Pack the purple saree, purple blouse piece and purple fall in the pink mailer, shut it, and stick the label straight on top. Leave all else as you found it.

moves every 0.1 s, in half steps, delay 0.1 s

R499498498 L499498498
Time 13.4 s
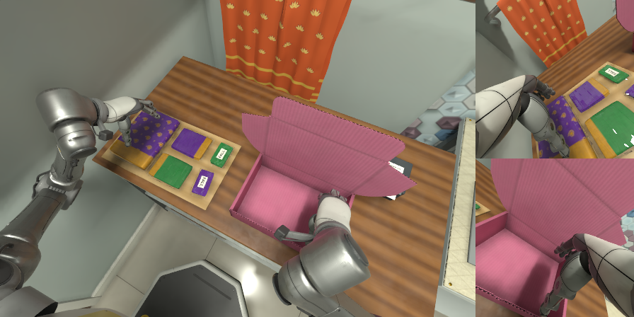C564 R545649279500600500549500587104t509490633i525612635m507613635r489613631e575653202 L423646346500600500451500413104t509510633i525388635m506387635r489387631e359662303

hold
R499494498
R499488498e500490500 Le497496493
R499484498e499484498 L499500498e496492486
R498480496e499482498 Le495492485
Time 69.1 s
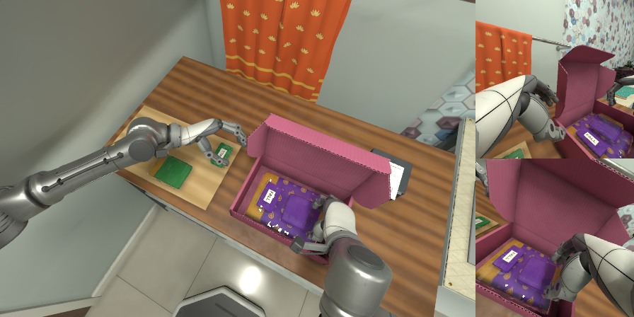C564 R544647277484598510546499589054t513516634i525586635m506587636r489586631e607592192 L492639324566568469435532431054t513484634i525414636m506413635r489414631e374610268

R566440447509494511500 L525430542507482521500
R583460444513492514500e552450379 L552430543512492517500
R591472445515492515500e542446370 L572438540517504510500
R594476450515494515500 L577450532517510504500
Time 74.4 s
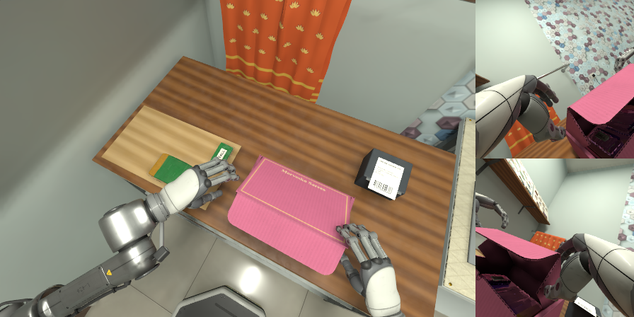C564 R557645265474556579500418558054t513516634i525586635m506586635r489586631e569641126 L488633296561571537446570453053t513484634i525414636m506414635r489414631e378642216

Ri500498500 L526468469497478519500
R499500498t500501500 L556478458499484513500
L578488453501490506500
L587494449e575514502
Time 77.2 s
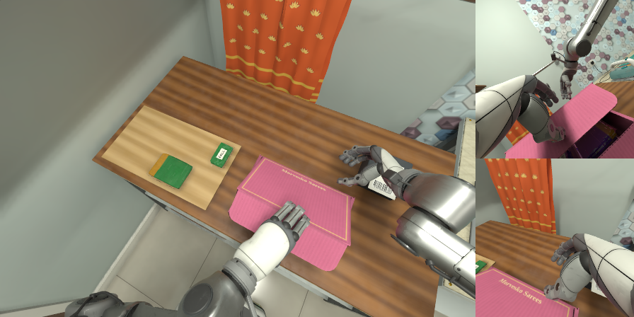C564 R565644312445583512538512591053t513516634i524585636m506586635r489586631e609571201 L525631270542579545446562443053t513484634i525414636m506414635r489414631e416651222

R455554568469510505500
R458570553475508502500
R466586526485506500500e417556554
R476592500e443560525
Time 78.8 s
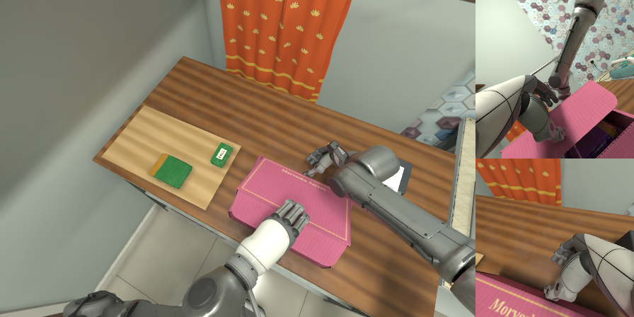C564 R551669324441580495544537582053t513516634i524585636m506586635r489586631e584580226 L526635272542579545446561442054t513485635i525414636m506414635r489414631e415651222

L506526513t500499499
L506526513
L507526512e499498507
L504526509e497498503
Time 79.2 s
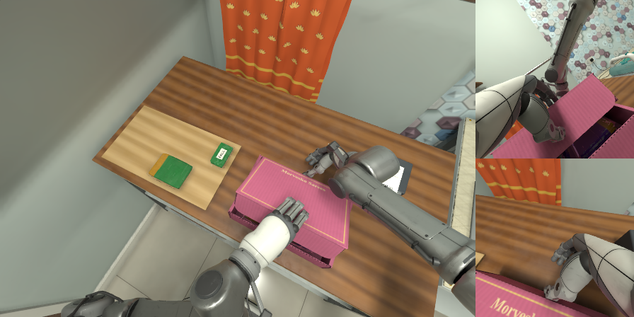C564 R551669324441580495543537582053t513516634i524585636m506586635r489586631e585580226 L528641275542579545446561442053t513484634i525414636m506414635r489414631e414651222

Rt500499500 L501528502e493500494
L498530495503500497500e488502483
L494530492507500495500
L493530490508500492500
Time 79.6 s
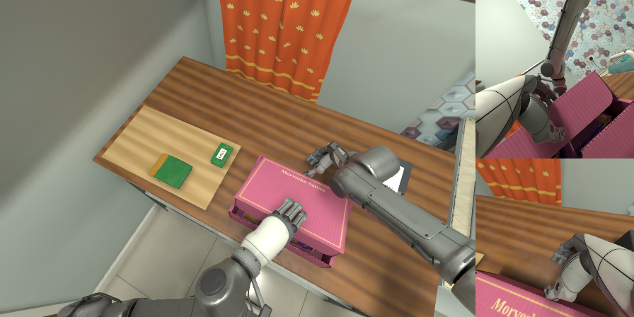C564 R551669324440580495543538582053t513517634i524585636m506586635r489586631e585580226 L528647276542578545447562443054t513484634i525414636m506414635r489414631e412651220

L493528490509500492500t500499501
L494518492508500492500
Rt500499501 Li500502500
Lt500498500
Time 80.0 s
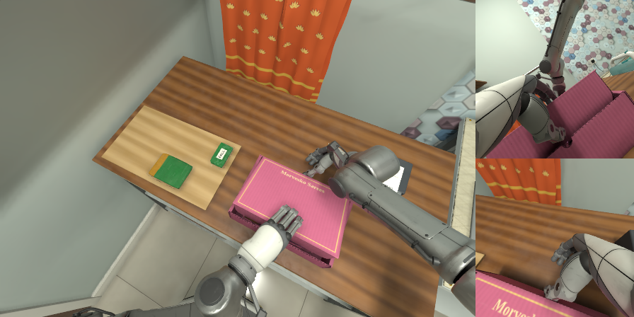C564 R551669324440580495543538582053t513517634i524585636m506586635r489586631e585580226 L527652274546573550450568446055t513485634i525413636m506414635r489414631e409652212

Rt500498501
Rt500499500
Lt500497500i499502499
hold
R498496496
Li500502500
Rt500499499 Lt501497500
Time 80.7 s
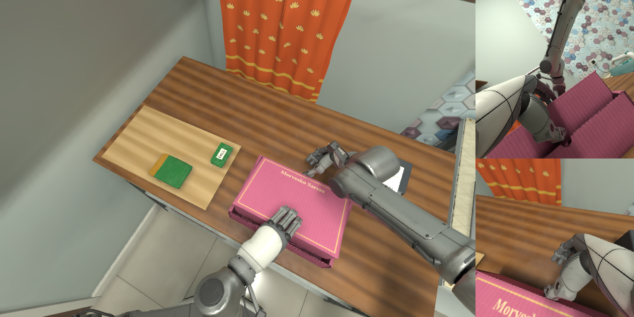C564 R551669324440580495543538582053t513516634i524585636m506586635r489586631e585580226 L527652274547573550450568446055t513485634i524414635m506414635r489414631e409652212

hold
Lt501496500i500503500
R510476498t500503500i501496500m500496500r500497500 L493502494499500503500
R526436500502500499500t501504501i501495500m500495500r500495500 L484508483494500507500t501496499
R540416496509500496500i500495500m500495500e544444481 L479516477490502511500
R546424486522500490500t501504500i500496500m500496500r500495500 L481520476488502512500i500504500
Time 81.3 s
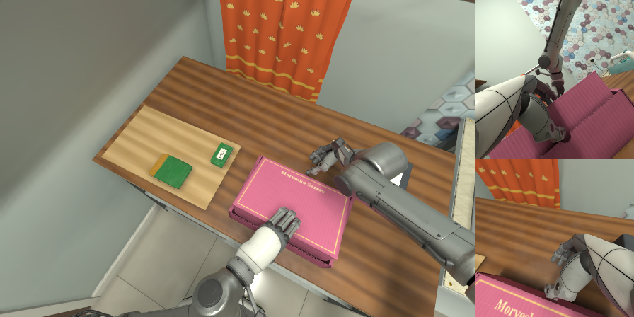C564 R554663324441580495544537582047t513519634i525582636m506583635r489583631e588576224 L525653272545576548449565444055t513484634i525413635m506413636r489414631e408652211

R543444479529500487500m500499500 L488526481486500513500t500502500
R537464475532500488500t501510498i500494499m500497499 L493530488486500513500i500504500m500501500
R532476473533498490500t500499500i500499500m501500500 L497530493490500511500
R530482474535498489500t500504500i500497500m500498500 L498528496492500508500t500502501m500502500e503498512
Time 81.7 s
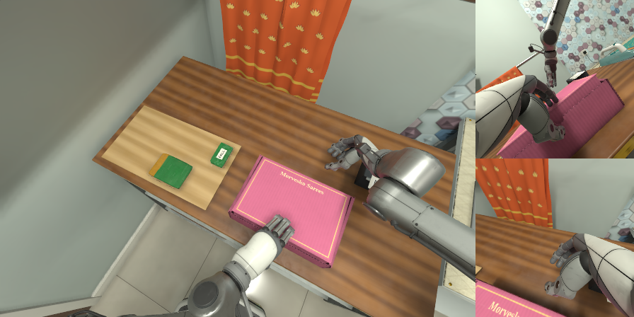C564 R564650321449585512546516587038t514524634i525577635m506579635r489578631e601571213 L522660268538584540443555439052t513482633i525415635m506413636r489414631e406652212

R529482476535500489500t499496501i500502500m500500501 L499520498495500504500
R529484476534500487500 L497508499
R531484476536498487500 L497478503498502501500i501500500
R531486476536498488500t500499500 L497438512501506502500i500499500m500502499
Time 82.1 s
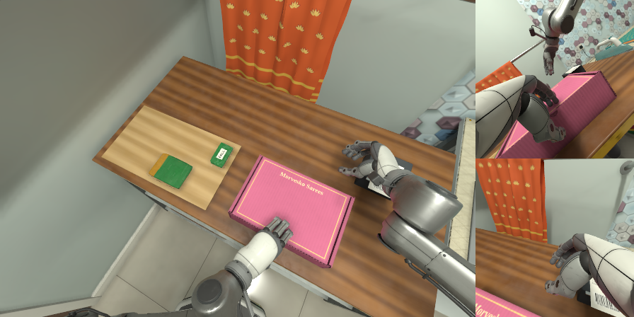C564 R571646317457584533546489588037t514524634i525577635m506578636r489578631e608586196 L522664268535586537441550437053t513484634i525417635m506413636r489414631e406651213

R533486477535500489500 L496428530501514502500i500498500
R532486477536500487500 L492450552498524501500m500499500e472470615
R532486477536500487500 L489472566498532501500i500498500
R532488477536500487500 L487480571500536500500i500499500
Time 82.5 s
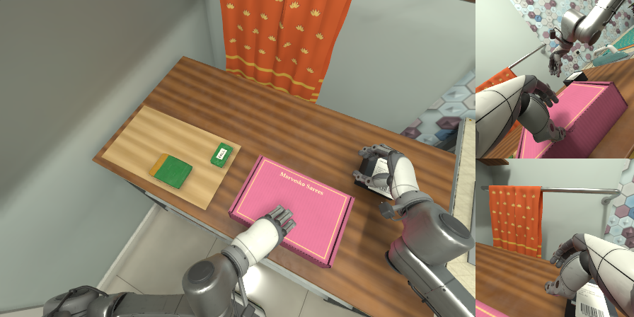C564 R579642313465577553542462582038t514523634i525578635m506578636r489578631e606604180 L522652274537587532434549444053t513484634i525415635m506415635r489414631e404648229

R532488477536500487500 L487482571500536500500
R533488477536500487500 L488484568498534501500
R535490476536500487500 L489484570498534501500
R535496471534500487500 L489486570498536501500
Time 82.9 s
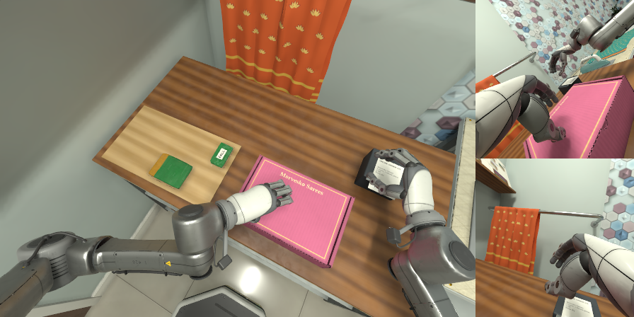C564 R586637309473565571536438570038t514523634i525578635m506578636r489578631e593624169 L520649289543588521421548463054t513484634i525415635m506414635r489414631e393633256

R535510465534502487500 L489486570498536501500
R535526456535502489500e378570505 L489484570498534501500
R529548446529502492500 L490484557498526501500
R517574438515502495500 L492490532
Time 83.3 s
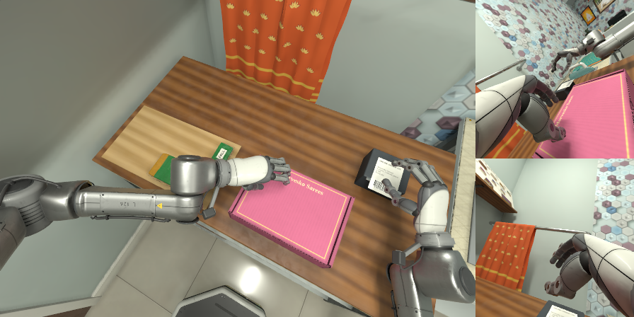C564 R594638303478547585528419552038t514523634i525578635m506578636r489578631e571641166 L519647304546588508413547485054t513484634i525415635m506414635r489414631e388606280

R512588453
R513594485503500501500
R512574508
R506536508
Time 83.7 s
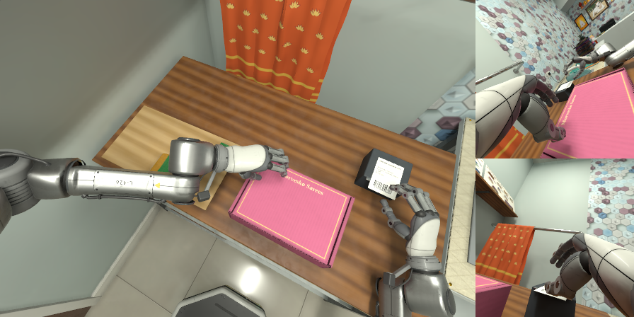C564 R598655294480541589526415546038t514523634i525578635m506578636r489578631e560645167 L518645307547588506412547489054t513484634i525415635m506414635r489414631e388598285

hold
hold
hold
hold
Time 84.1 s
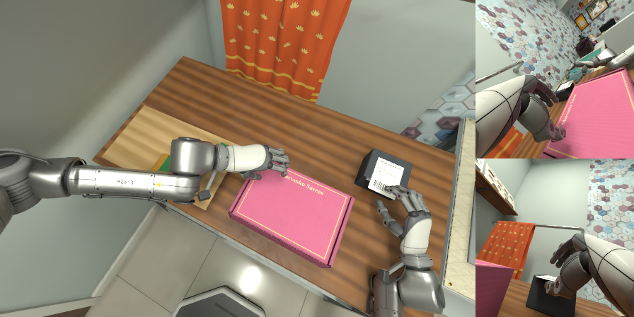C564 R599660296479541589527415546038t514523634i525578635m506578636r489578631e559645170 L518645308547588506412547489054t513484634i525415635m506414635r489414631e388598285

hold
R502500499 L501498497
hold
hold
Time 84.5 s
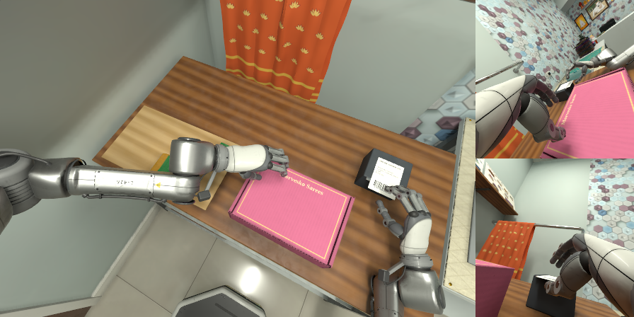C564 R599660296479542589527415546038t514523634i525578635m506578636r489578631e560645170 L518645308547588506412547489054t513484634i525415635m506414635r489414631e388598285

R499496498
hold
R500498500
R507500510
R512502523
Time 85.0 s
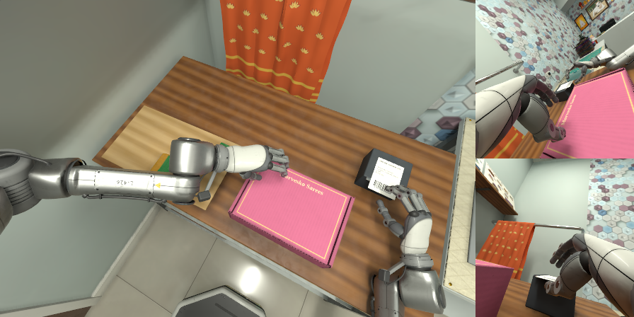C564 R599660296479542589527415546038t514523634i525578635m506578636r489578631e560645170 L518645308547588506412547489054t513484634i525415635m506414635r489414631e388598285

R515504529
R514502527
R506500515
R501496497
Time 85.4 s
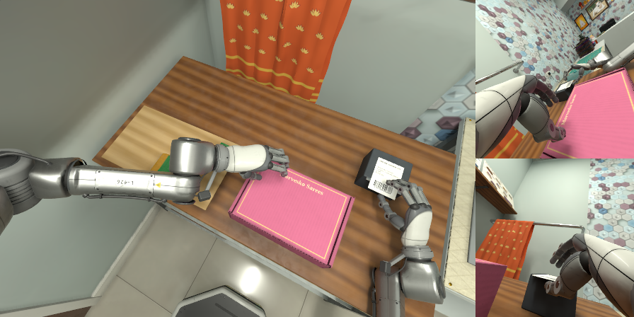C564 R601661300479541589527415546039t514523634i525578635m506578636r489578631e562643176 L518646308547588505412547489054t513484634i525415635m506414635r489414631e388598285

hold
R500498500
hold
hold
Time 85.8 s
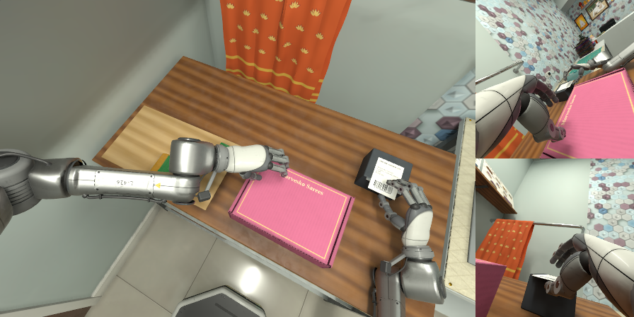C564 R601661300479542589527415546039t514523634i525578635m506578636r489578631e562643176 L518645308547588506412547489054t513484634i525415635m506414635r489414631e388598285

R502498505493500503500
R507498510487500506500
R505496507491500504500
R503498501
